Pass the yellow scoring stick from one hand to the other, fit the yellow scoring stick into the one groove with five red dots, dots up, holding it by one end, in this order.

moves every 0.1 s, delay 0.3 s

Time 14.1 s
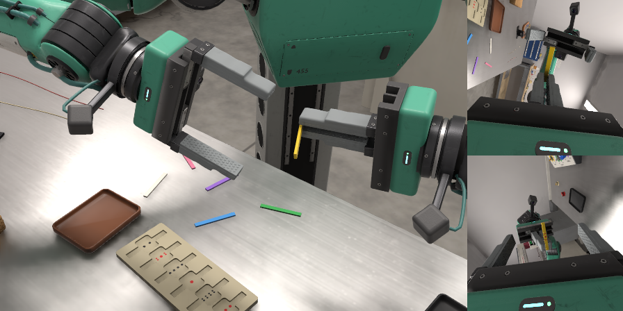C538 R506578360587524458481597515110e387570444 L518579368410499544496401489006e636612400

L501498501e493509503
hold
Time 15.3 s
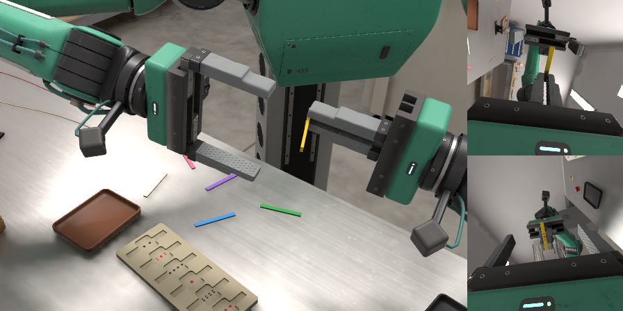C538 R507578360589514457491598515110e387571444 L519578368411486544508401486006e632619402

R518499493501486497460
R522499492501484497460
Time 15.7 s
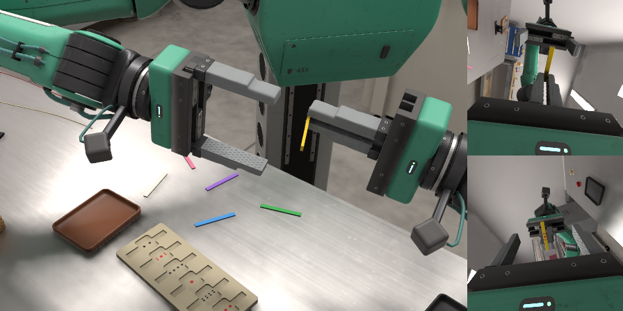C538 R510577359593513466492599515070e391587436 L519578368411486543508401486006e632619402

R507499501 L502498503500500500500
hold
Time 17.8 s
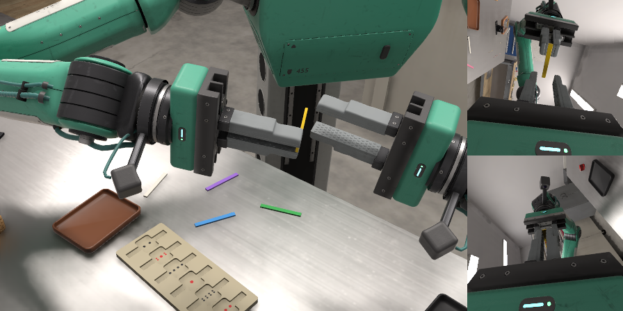C538 R513579357596517479487598517006e395595429 L525578365411486543508401485028e634619403

R472521508509502518500 L531498487
R472522509509502518500 L521497492
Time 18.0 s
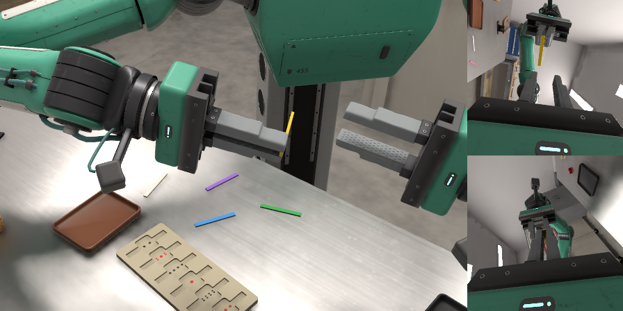C538 R509582358594526479479595522006e392588432 L532578361411486543508401485028e637620404

R473524509509502517500 L511498496
R474524508509503517500 L505499499
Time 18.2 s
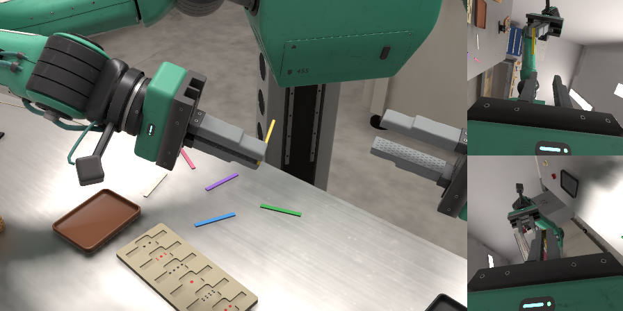C538 R503586359590539480467590529006e390582436 L539578358411486543508401485028e639620405

R474525508508503517500
R475525508508503518500
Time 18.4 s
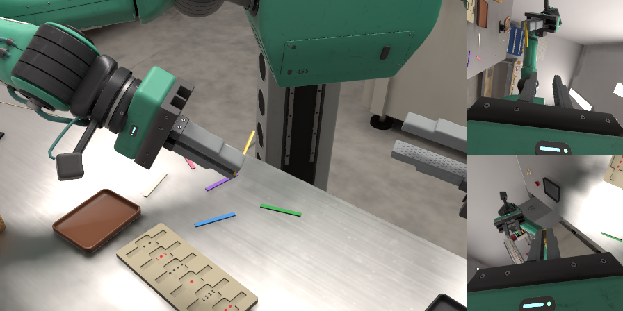C538 R496593361582554482455581537006e389578438 L541577357411486543508401485028e639619405

R476526508508504518500
R477527507508504518500
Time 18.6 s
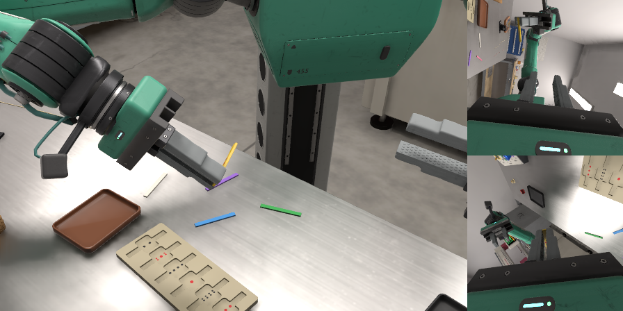C538 R492597362576562483448575542006e388576440 L541577357411486543508401485028e639619405

R478528508507504518500
R479528507507504518500
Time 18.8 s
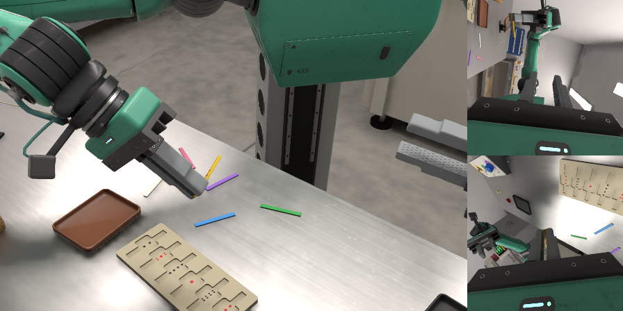C538 R487603364567573485440565547006e388575441 L541577357411486543508401485028e639619405

R481529507506505518500
R483530506506505518500
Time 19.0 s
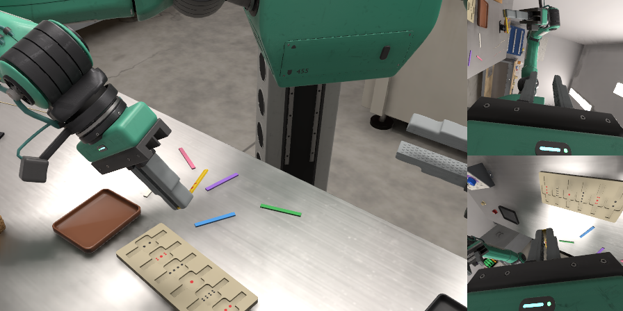C538 R480611365554584488433551554006e388576440 L541577357411486543508401485028e639619405

R485529506506505518500
R487527505506505518500
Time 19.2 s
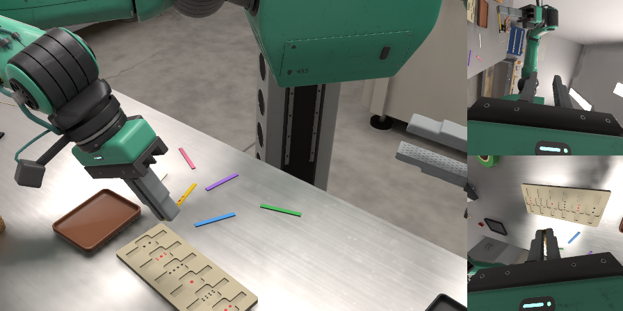C538 R476617366542590490429539559006e389578439 L541577357411486543508401485028e639619405

R490524504505505518500
R493520503505505518500
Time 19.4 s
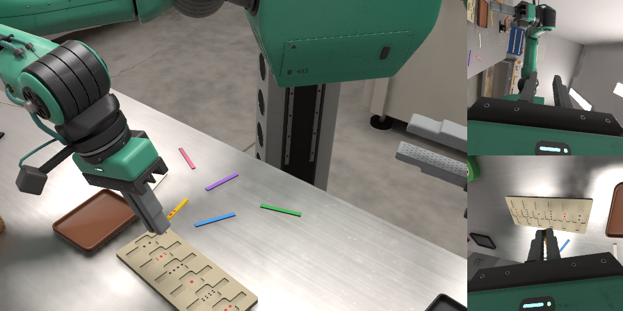C538 R474622367533594493428530562006e390581436 L541577357411486543508401485028e639619405

R496514503504505517500e514521475
R498508502503504513500
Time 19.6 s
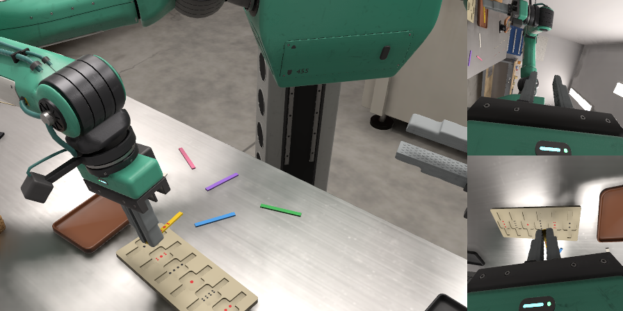C538 R471628368520598496427518566006e392586432 L541577357411486543508401485028e639619405

R499503502501502508500
L500499502
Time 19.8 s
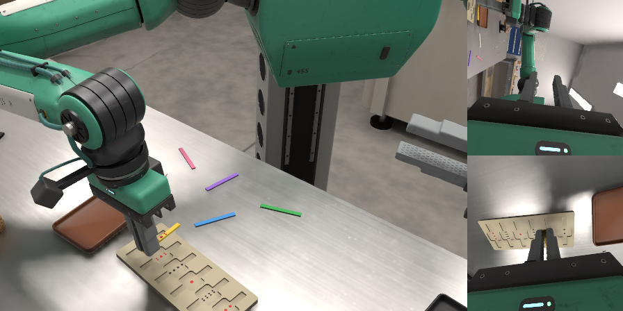C538 R470632368505600499428504570006e394591427 L541577356411486543508401485028e639619405

R500499501500500501500
hold
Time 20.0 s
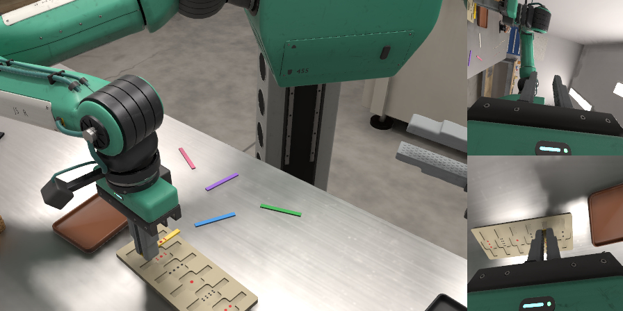C538 R470632368501600500429501571006e396593424 L541577357411486543508401485028e639619405

hold
R501500501499500501500
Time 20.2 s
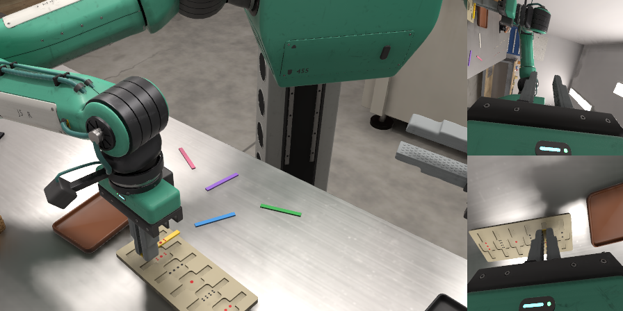C538 R469632368500600500429500571006e396593424 L541577357411486543508401485028e639619405

R500502500
R500504500498500502500
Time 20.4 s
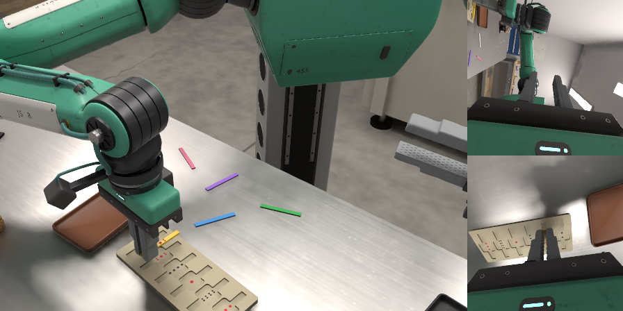C538 R469633368500600500429500571006e396593424 L541577357411486543508401485028e639619405

R500506500498500502500
R501506501498500502500
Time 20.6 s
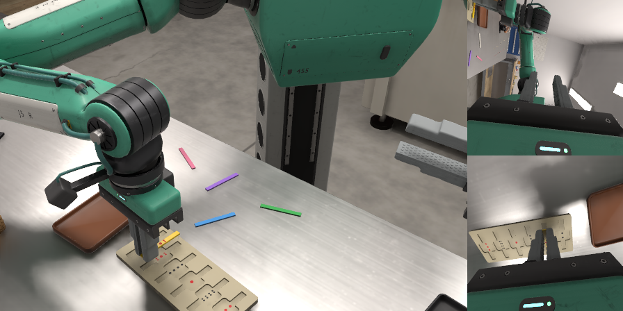C538 R469633368499600499429500571006e396593424 L541577357411486543508401485028e639619405

R501505501
R501504501
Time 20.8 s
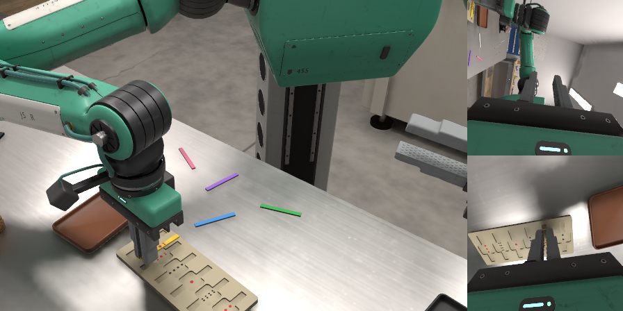C538 R469635368498600498429500571006e397594424 L541577357411486543508401485028e639619405

R500503501499500500500
hold
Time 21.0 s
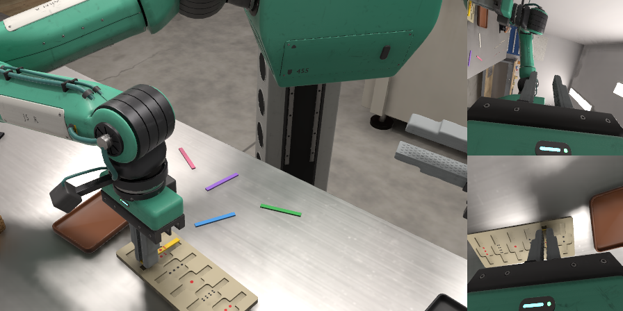C538 R469636368497600497429500571006e397594424 L541577357411486543508401485028e639619405

R501500501
hold
